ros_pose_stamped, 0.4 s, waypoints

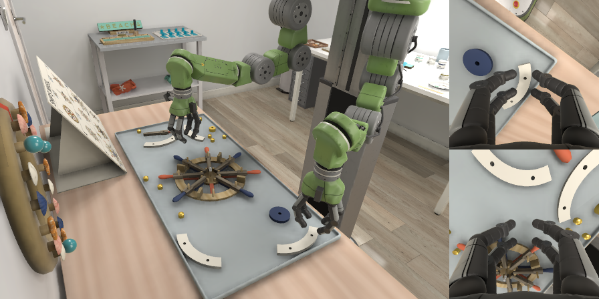R 506 -177 71, 0 1 -100, -93 -36 0, 27, tips 18 -21 147, 18 22 147, -18 22 147, -18 -21 147. L 386 345 56, 0 0 -100, -50 86 0, 25, tips 19 20 146, 18 -20 146, -18 -21 147, -18 20 147. Base. Camera 881 723 630, -43 -72 -54, -87 50 3
right_pose: {position: {x: 0.5061, y: -0.1767, z: 0.0712}, orientation: {x: -0.826, y: 0.564, z: 0.005, w: 0.003}}
right_gripper: {position: 0.0267}
right_thumb: {thumb_x: 0.0184, thumb_y: -0.0211, thumb_z: 0.1469}
right_index: {index_x: 0.0184, index_y: 0.0216, index_z: 0.1465}
right_middle: {middle_x: -0.0184, middle_y: 0.0216, middle_z: 0.1469}
right_ring: {ring_x: -0.0184, ring_y: -0.0214, ring_z: 0.1469}
left_pose: {position: {x: 0.3857, y: 0.3448, z: 0.0563}, orientation: {x: 0.260, y: -0.966, z: 0.000, w: 0.000}}
left_gripper: {position: 0.0247}
left_thumb: {thumb_x: 0.0186, thumb_y: 0.0204, thumb_z: 0.1465}
left_index: {index_x: 0.0184, index_y: -0.0203, index_z: 0.1464}
left_middle: {middle_x: -0.0184, middle_y: -0.0207, middle_z: 0.1467}
left_ring: {ring_x: -0.0184, ring_y: 0.0203, ring_z: 0.1466}
base: {forward: 0.0000, left: 0.0000, turn_left: 0.000}

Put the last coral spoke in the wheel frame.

right_pose: {position: {x: 0.5277, y: -0.2741, z: 0.0708}, orientation: {x: -0.954, y: 0.300, z: 0.000, w: 0.000}}
right_thumb: {thumb_x: 0.0184, thumb_y: -0.0212, thumb_z: 0.1469}
right_index: {index_x: 0.0184, index_y: 0.0210, index_z: 0.1464}
right_middle: {middle_x: -0.0184, middle_y: 0.0217, middle_z: 0.1469}
right_ring: {ring_x: -0.0184, ring_y: -0.0215, ring_z: 0.1468}
left_pose: {position: {x: 0.3857, y: 0.3448, z: 0.0564}, orientation: {x: 0.260, y: -0.966, z: 0.000, w: 0.001}}
left_gripper: {position: 0.0244}
left_thumb: {thumb_x: 0.0186, thumb_y: 0.0200, thumb_z: 0.1464}
left_index: {index_x: 0.0184, index_y: -0.0204, index_z: 0.1463}
left_middle: {middle_x: -0.0184, middle_y: -0.0210, middle_z: 0.1466}
left_ring: {ring_x: -0.0184, ring_y: 0.0206, ring_z: 0.1465}
base: {forward: -0.0001, left: 0.0000, turn_left: 0.000}
